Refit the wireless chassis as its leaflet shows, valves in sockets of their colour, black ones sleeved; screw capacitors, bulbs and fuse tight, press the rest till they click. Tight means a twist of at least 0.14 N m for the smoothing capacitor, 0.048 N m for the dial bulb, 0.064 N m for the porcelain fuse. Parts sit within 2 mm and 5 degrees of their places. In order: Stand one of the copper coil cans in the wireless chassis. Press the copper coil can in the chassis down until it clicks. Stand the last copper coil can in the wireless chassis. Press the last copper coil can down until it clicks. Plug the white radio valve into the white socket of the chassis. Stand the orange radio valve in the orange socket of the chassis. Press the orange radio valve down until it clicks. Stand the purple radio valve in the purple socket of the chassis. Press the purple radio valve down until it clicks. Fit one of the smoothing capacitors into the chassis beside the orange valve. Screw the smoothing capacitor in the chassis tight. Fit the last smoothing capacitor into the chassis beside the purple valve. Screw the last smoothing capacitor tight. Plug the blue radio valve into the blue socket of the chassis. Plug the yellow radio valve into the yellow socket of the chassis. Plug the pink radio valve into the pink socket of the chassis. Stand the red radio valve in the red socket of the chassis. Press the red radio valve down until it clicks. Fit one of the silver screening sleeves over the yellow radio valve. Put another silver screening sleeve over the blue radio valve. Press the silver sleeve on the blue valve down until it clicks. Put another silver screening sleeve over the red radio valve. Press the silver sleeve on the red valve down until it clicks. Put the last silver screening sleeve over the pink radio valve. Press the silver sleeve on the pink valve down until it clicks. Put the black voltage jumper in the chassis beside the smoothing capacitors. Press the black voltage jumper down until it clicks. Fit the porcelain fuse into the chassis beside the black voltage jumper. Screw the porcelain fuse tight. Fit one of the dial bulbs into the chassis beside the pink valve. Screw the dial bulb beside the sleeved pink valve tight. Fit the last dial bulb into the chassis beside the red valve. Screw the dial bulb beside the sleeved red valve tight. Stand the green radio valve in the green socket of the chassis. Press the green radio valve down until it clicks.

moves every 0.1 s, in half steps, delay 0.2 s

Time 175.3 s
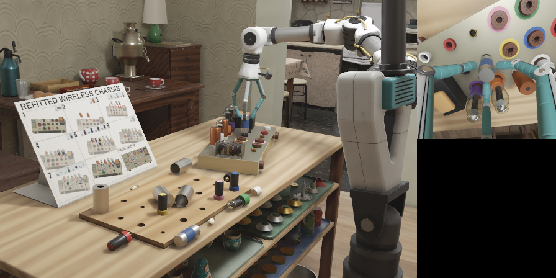C516 R538605699495600504415498447039t500474699i522513699m478513700e626525665

R500500497508356494500
R500500497508356494500
R500500497508356494500
R500500497508356494500
R500500497508356494500e497506503
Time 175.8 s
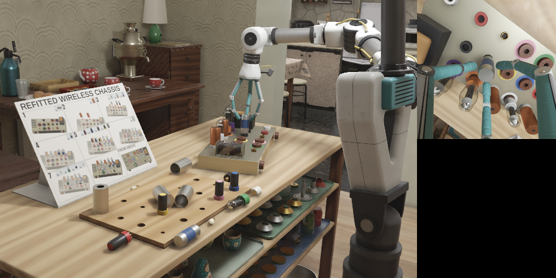C516 R538605699495600504499504400039t500474699i522513699m478513700e626527666

R500500497508356494500
R501500496507356495500
R501500496507356495500
R501500496507358495500
R500500497508358494500e499510501
